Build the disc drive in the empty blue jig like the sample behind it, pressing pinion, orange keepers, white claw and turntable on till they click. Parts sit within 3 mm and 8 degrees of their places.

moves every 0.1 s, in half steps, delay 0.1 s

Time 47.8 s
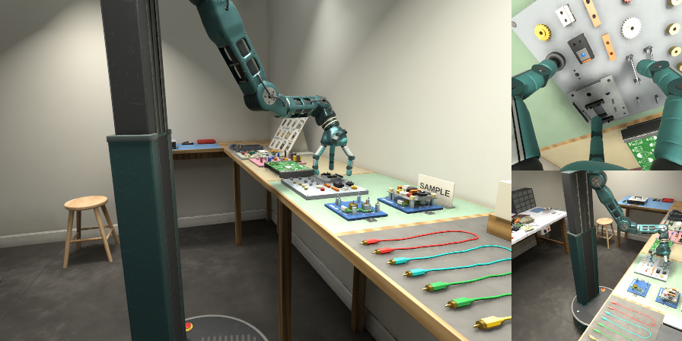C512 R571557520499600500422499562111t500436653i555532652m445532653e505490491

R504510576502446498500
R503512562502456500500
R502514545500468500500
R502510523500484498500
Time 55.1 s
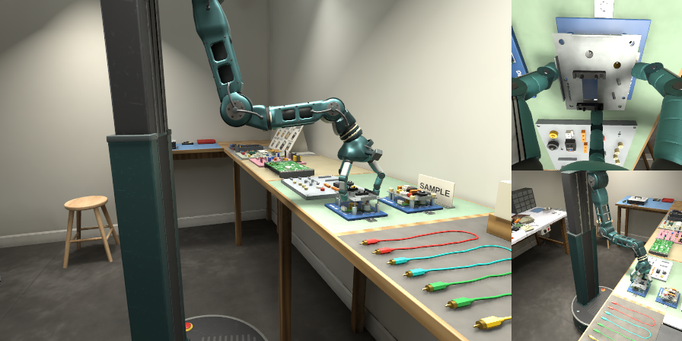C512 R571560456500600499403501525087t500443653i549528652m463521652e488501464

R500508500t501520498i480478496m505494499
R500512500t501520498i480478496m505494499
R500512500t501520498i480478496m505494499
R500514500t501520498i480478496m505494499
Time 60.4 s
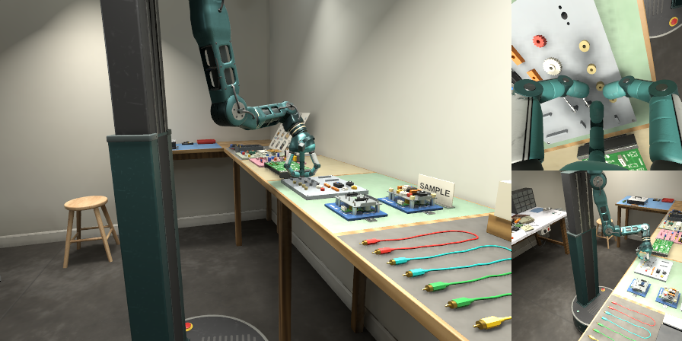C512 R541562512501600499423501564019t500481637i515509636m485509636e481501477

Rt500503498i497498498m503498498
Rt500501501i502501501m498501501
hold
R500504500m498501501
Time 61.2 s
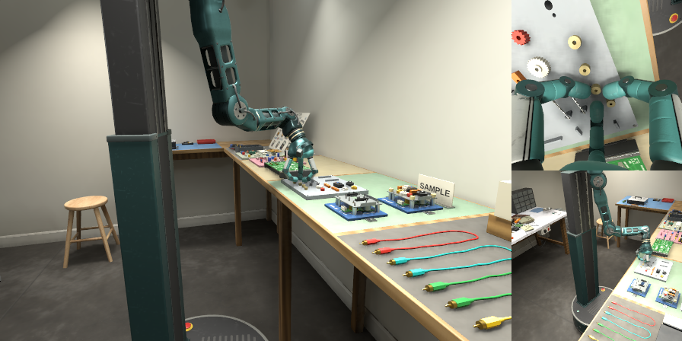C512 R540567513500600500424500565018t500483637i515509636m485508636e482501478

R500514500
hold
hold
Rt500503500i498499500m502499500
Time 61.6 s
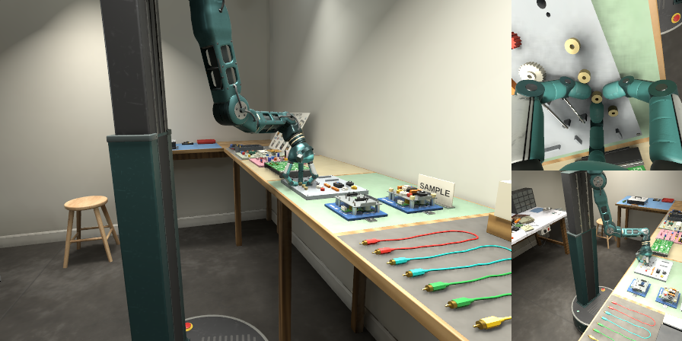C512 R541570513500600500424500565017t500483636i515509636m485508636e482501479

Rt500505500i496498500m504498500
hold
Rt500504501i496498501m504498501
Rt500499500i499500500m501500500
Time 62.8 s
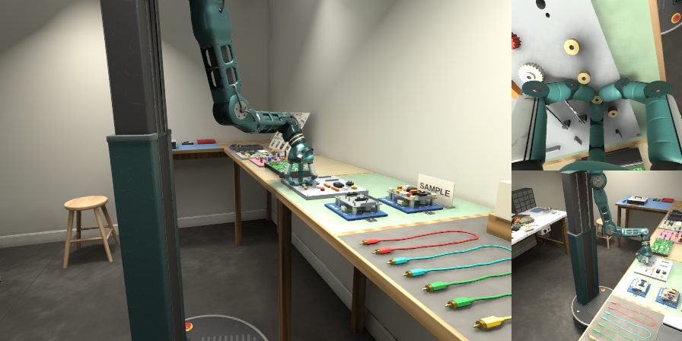C512 R541570513500600500424500565008t500488635i511506635m489506635e482501478

R505468487500498500500
R515458462500494500500
R525458433500488500500
R533464411500486500500
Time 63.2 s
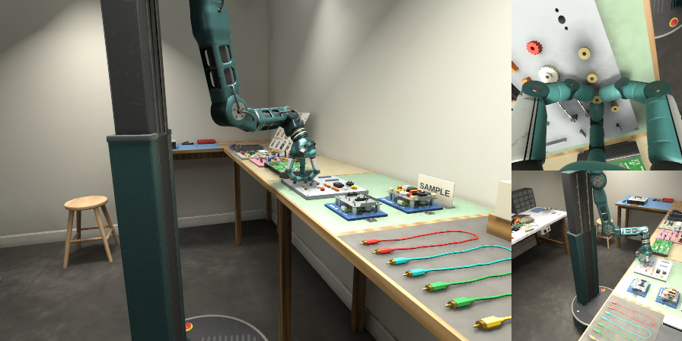C512 R542564508500600500422500563008t500488635i511506635m489506635e481501476

R537474401500484500500
R538484397500482500500
R540488398498482500500
R538494397498484500500
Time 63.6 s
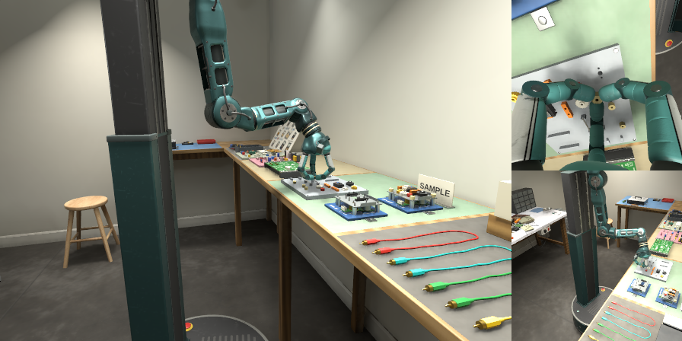C512 R550559488499600501415499553008t500488635i511506635m489506635e476502469

R539498399498484498500
R537506401498484498500
R534510407498484500500
R525516433498488500500
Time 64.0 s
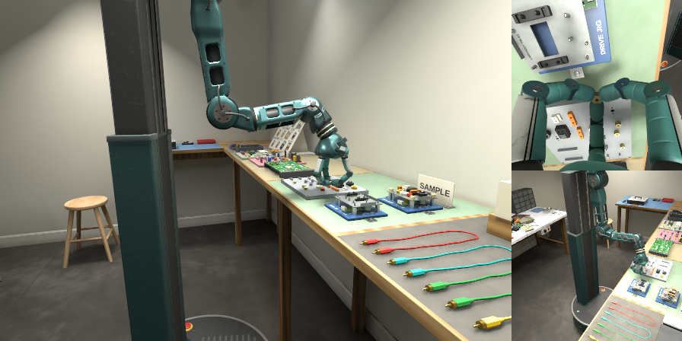C512 R558559468499600500410499543008t500488635i511506635m489506635e476502467

R516518460
R505514483500496500500
R501506494500498500500
hold
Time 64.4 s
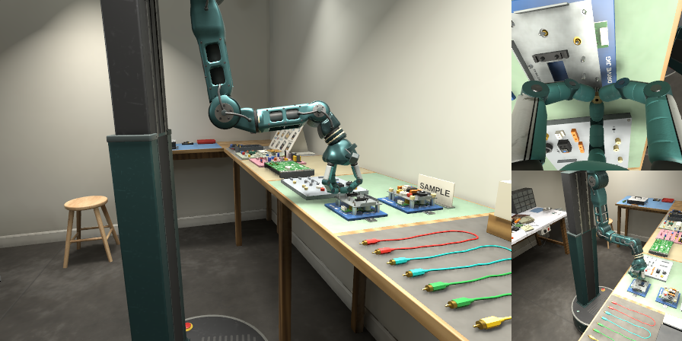C512 R560562460499600500408499539008t500488635i511506635m489506635e479502466

hold
R500502502
R499504504500500498500
R500506502
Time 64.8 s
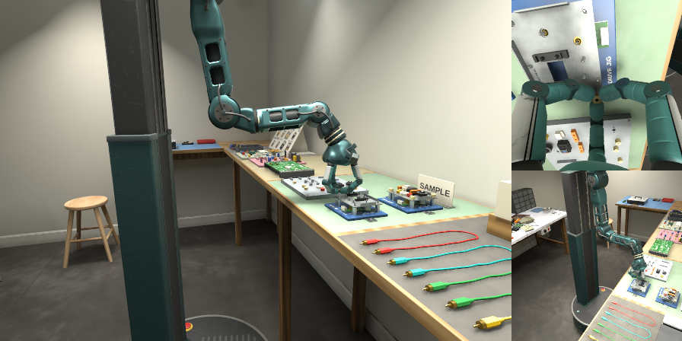C512 R561563460499600500408500539008t500488635i511506635m489506635e479502466

R498506502
R500506500
R500508500
R500512500
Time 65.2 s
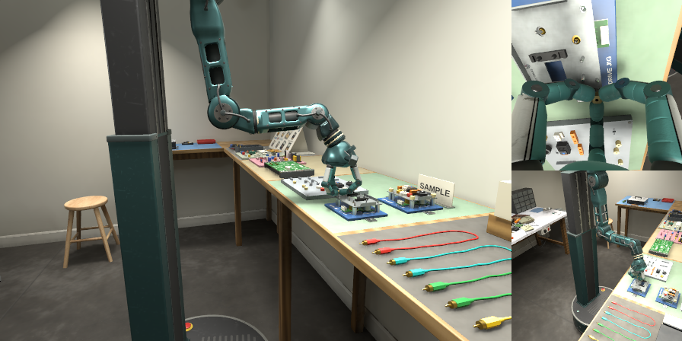C512 R560564460500600500408500539008t500488635i511506635m489506635e478502466

R500514500
hold
R500504500
hold
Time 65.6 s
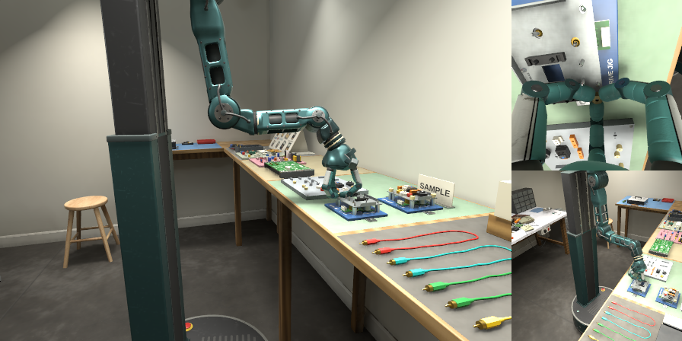C512 R561566460500600500408500539007t500489635i511506635m489506635e478502466

hold
Rt500503498i496498498m505496496
Rt500501499i498499499m502499499
Rt500499500i501500500m499500500
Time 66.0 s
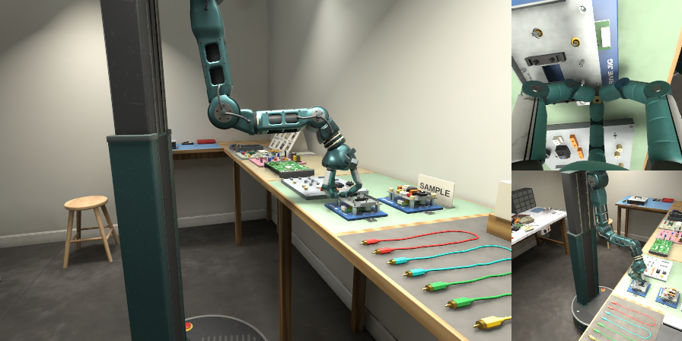C512 R561566460500600500408500539008t500489635i511506635m489506635e478502466

Rt500499500
Rt500498500i502501500m498501500
Rt500497500i502501500m498501500
Rt500497500i503502500m497502500
Rt500497500
R500498500t500497501m499501500
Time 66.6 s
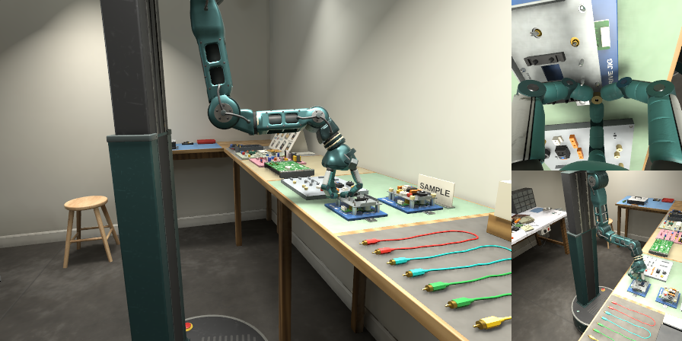C512 R560566460500600500408500539013t500485634i513507635m486508635e478502466

R500486502i502501500
R499474508500502500500t500499501i501500500
R494468533500508500500i500500501m500500501
R488470563500514500500t500500501i500500501m499500501
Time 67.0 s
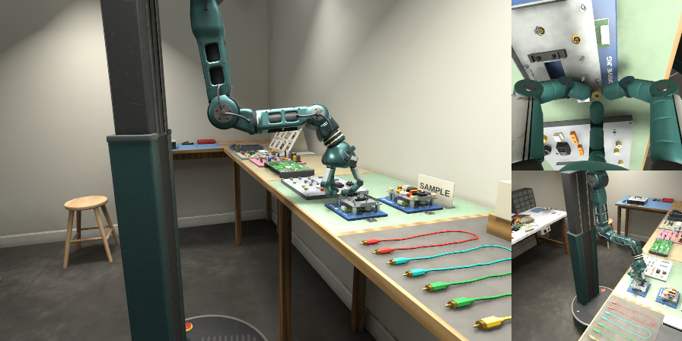C512 R560563461500600500408500539018t500483635i515509635m485509635e478502466

R483476590500518500500t500499501
R480484604500520500500
R479490610500520500500i501500501
R479494610500520500500
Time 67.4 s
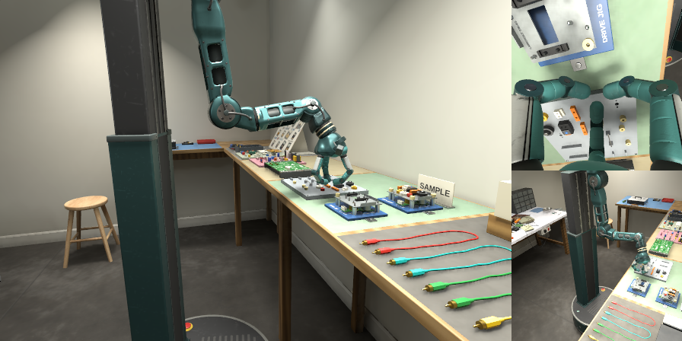C512 R557558477501600500413501549019t500482636i515509636m485509636e478502468

R479498610500522500500
R480502608502522502500
R480506606502522502500
R481510600502520500500
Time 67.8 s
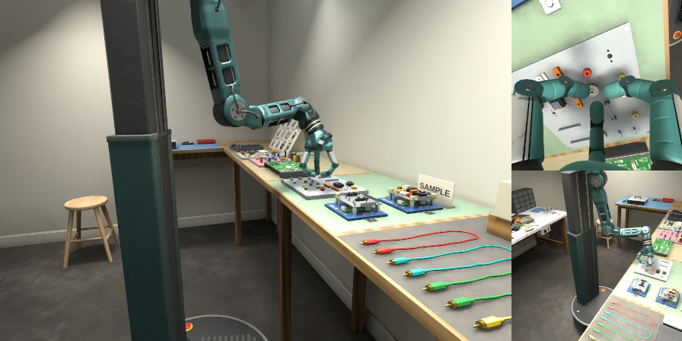C512 R553558500501600499421501562019t500482636i516509636m485509636e483501475

R486516577502514500500
R489518549502510500500
R494512521
hold
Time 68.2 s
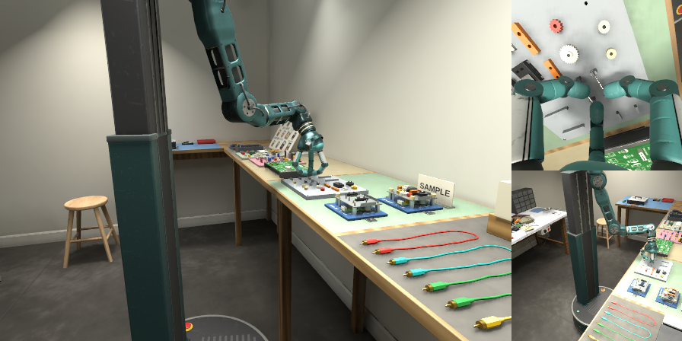C512 R549561516501600499429501570019t500482636i516509637m485509636e488498483

hold
hold
hold
R502516500500500502500t500503500i498499500m502499500
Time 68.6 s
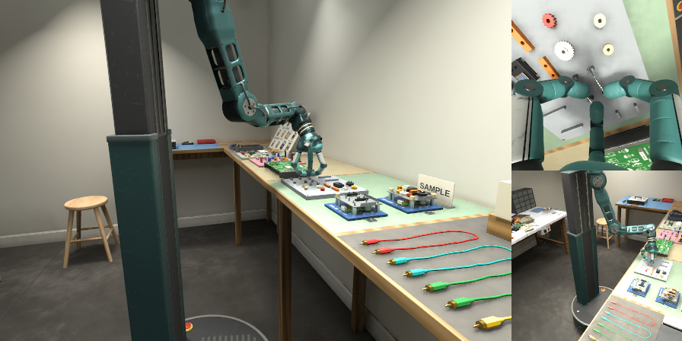C512 R549561517501600500429501571019t500482636i516509637m485509636e489498484

R502530500t500502499i498499498m502499499
R502534500500502502500t500503498i495497497m505497497
R500526500t500499500i499500500m501500500
R500514500t500502500i497498499m502499499
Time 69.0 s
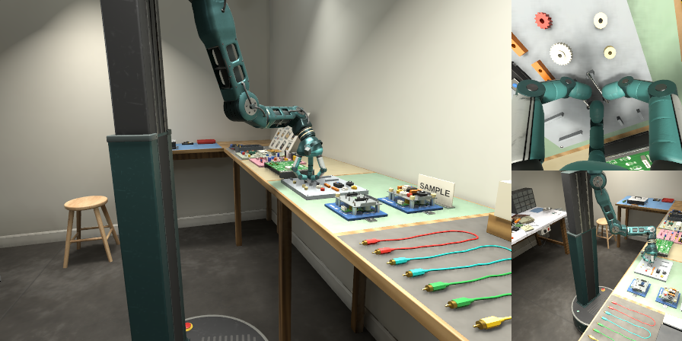C512 R549566517499600499430500571014t500484635i514508635m487508635e490498485

Rt500500502i500500502m499500502
Rt500501500i499499500m501499500
R500500500t500503498i496497498m505497498
Rt500502500i498499501m501499501
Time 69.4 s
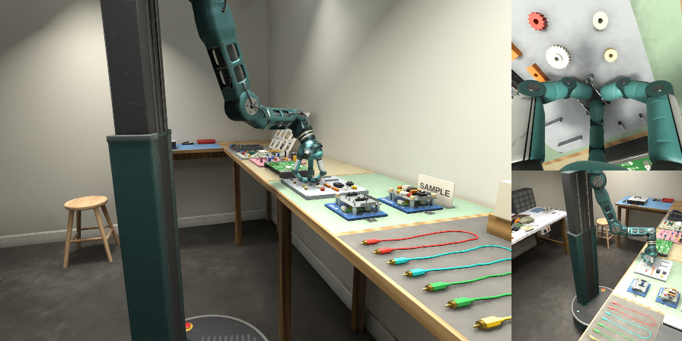C512 R549568517499600500430500571012t500485636i512507636m488507635e490498485

Rt500504501i497498501m503498501
Ri498499502m502499502
Rt500504501i496498501m504498501
Rt500505500i501500500m499500500
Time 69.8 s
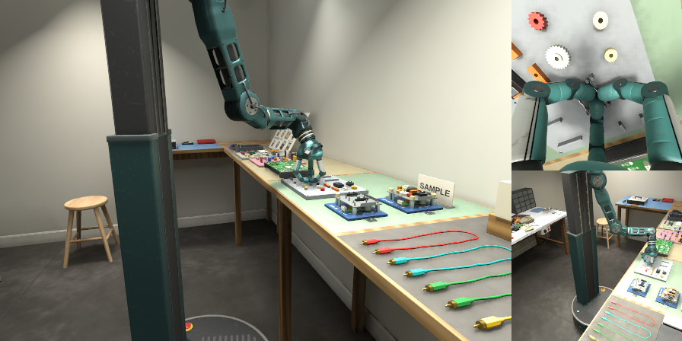C512 R549568517499600500430500571004t500489636i509505637m491505637e490498485

Rt500505500i501500500
Rt500501499i498499499m502499499
Rt500501498i495497497m506497497
Rt500502497i494496496m507496496
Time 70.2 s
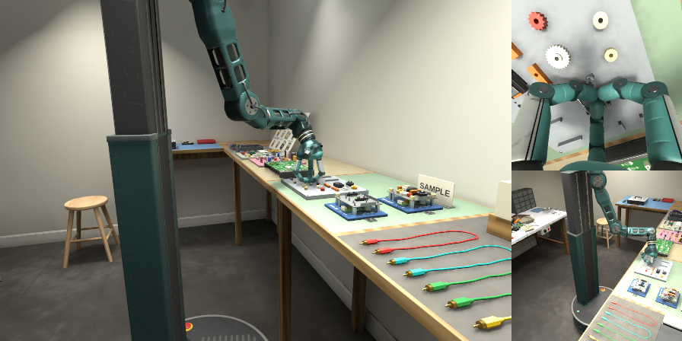C512 R549568517499600500430500571002t500492637i509505637m491505637e490498485

hold
Rm505497496
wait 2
R503486496
R507472487
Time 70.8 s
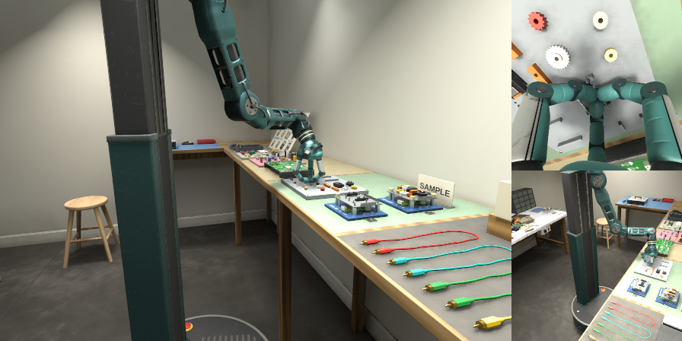C512 R549568517499600500430500571001t500492636i509505637m492504637e490498485

R518462461
R528464436
R538472416
R544480408
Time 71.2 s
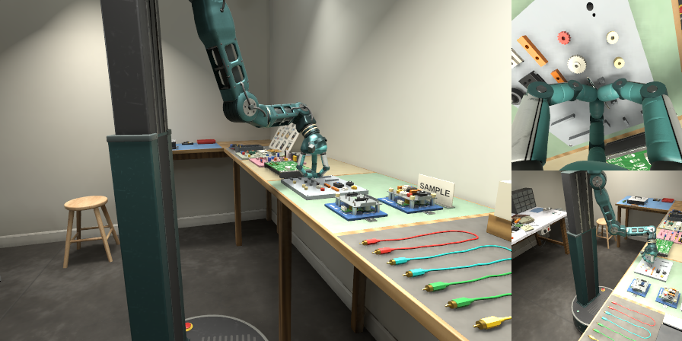C512 R553561510499600500430500571001t500492636i509505637m492504637e489499481

R544486405500498500500
R546490405
R546494405
R544496405
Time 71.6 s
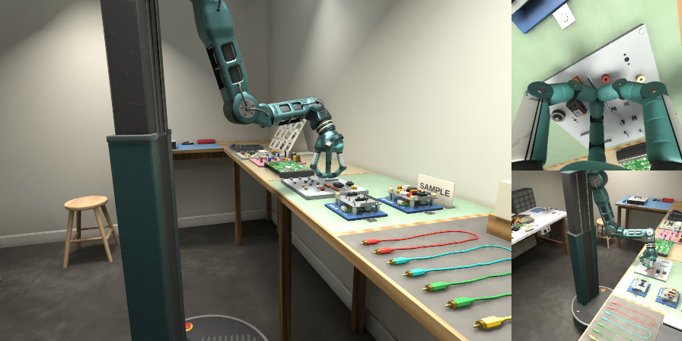C512 R562558491499600500429499571001t500492636i509505637m492504637e490499475

R544500405
R544504405498498498500
R544508408
R538512418
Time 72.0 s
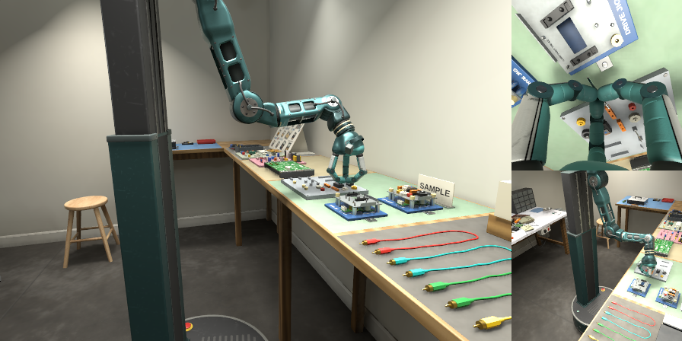C512 R571558471499600500429499570001t500492636i509505637m492504637e494499470

R529516440
R517518464
R507512485
hold
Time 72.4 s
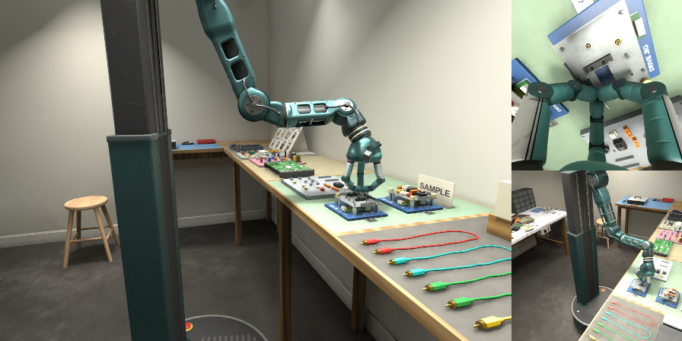C512 R577561458499600500429499570001t500492636i509505637m492504637e499497467

hold
hold
R500502502508500501500
R498504502514500503500
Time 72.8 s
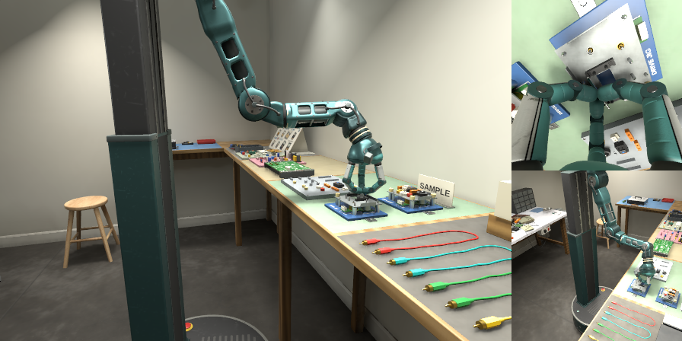C512 R577562457500600500429500570001t500492636i509505637m492504637e499497467

R498506502512500502500
R498508500506500501500
R500508500
R500506498
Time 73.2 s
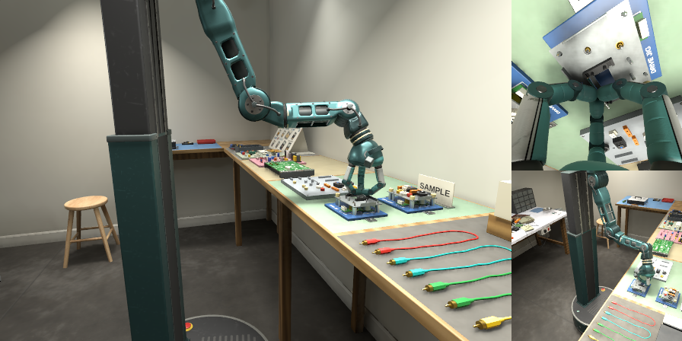C512 R577563458498600507429494570001t500492636i509505637m492504637e500497466

R501504496
R501502494498500500500
R501500496494500499500
R502502498490500498500
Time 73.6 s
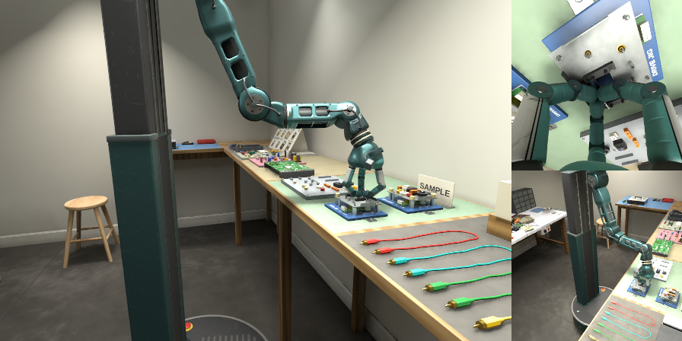C512 R577564457498600507429494570001t500492636i509505637m492504637e500497466

R500502500490500498500
R500502502492500499500
hold
R500502500
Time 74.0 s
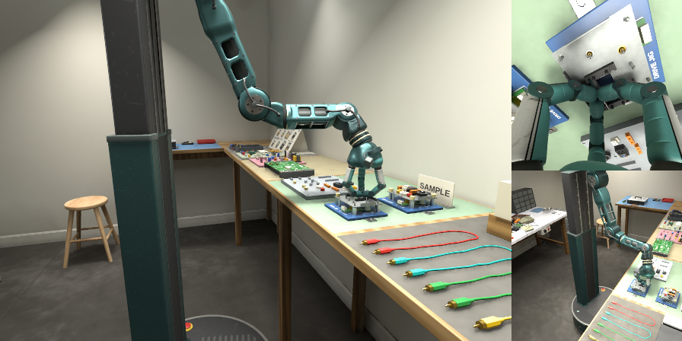C512 R577564457500600500429499570001t500492636i509505637m492504637e500497467

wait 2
Rt500502498
Rt500501498i496498497m503498497
Rt500498500i500500499m499500499
Rt500496500i502501500m497502500
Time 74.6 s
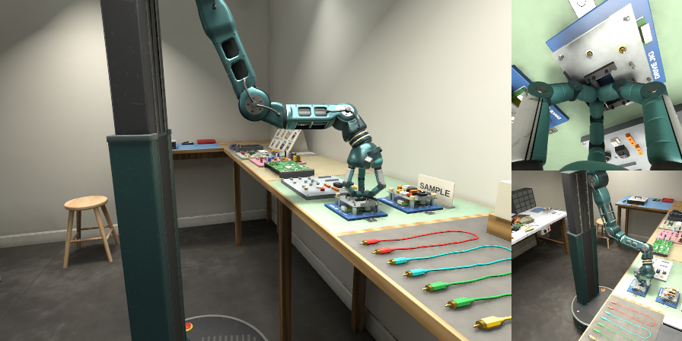C512 R577564457500600500429500570001t500492636i509505636m492504637e500497467

Rt500495500i503502500m496502500
Rt500497500
R500498500i501501500
R498488502
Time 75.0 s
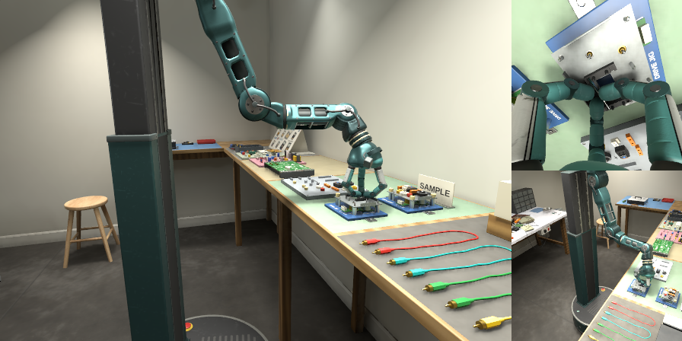C512 R577564457500600500429500570009t500487636i511506636m489506636e500497467

R495478507500502500500
R479476525500510500500
R461480546500518500500
R445486567500524500500
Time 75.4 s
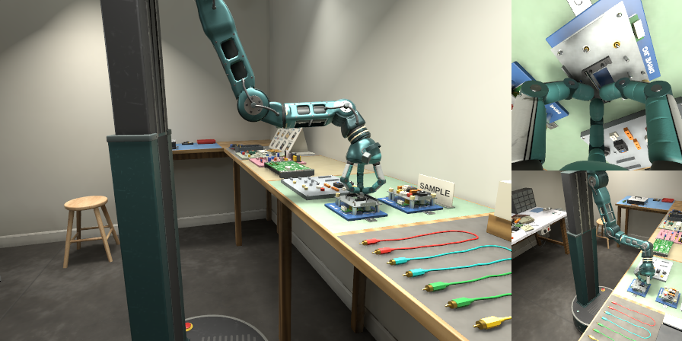C512 R576561459500600500431500572009t500487636i511506636m489507636e498498467

R437492578500528500500
R434496581500532500500
R432500583500532502500
R432504583500532502500
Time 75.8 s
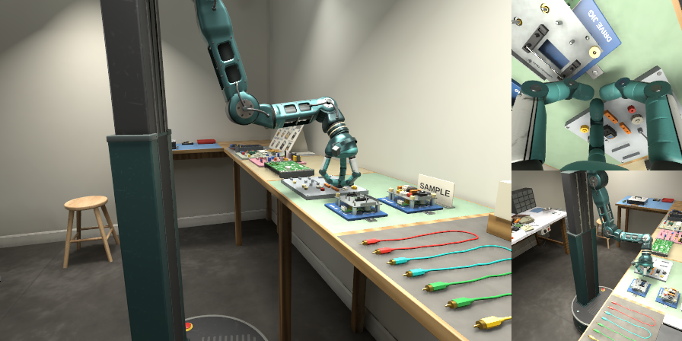C512 R563559473501600500446501584009t500487636i511506636m489507636e490500471

R434508581502530502500
R437512578502530500500
R442516571502526502500
R458520553500520502500
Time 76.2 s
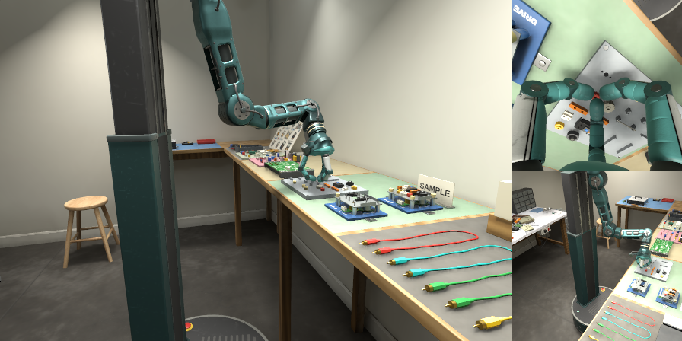C512 R550560490501600500465500594009t500487636i511506636m489507636e485500475

R473522534502512502500
hold
R497506504
R500500500500500500500
